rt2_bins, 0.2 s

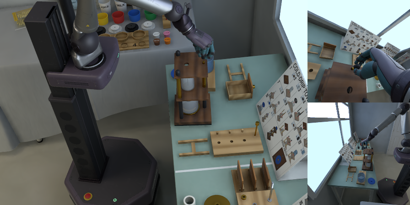R 543 62 343, 0 0 -100, 99 -17 0, 12, tips 15 32 124, 24 59 126, 6 59 126, -11 43 56, -22 42 51. Base. Camera 726 -1293 1490, -21 66 -72, 97 20 -10

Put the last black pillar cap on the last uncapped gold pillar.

0 128 128 125 128 128 128 255 128 126 128 128 129 128 128 129 128 128 128 129 128 128 128 128 128 128
